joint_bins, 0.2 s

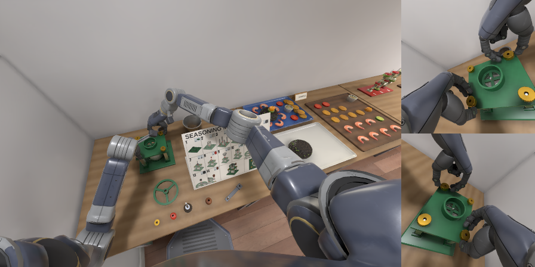R joints -7 73 -73 36 96 -62 -55, 576 127 140, 0 -1 -100, 5 100 -1, 30, tips 15 24 124, 24 70 125, 6 69 125, -10 40 66, -21 39 59. L joints 48 23 -64 113 -7 -98 47, 463 226 140, 0 0 -100, -87 -50 0, 31, tips 15 -24 124, 23 -69 125, 7 -69 126, -10 -41 66, -21 -39 59. Torso joints 697. Base. Camera 109 -11 691, 61 -10 -79, -17 -99 0

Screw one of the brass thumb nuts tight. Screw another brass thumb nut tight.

127 128 128 127 128 128 127 81 128 128 128 128 128 128 128 128 128 128 128 128 128 128 128 128 128 129 127 129 129 128 82 128 128 128 128 128 128 128 128 128 128 128 128 128 128 128 128 128 128 128
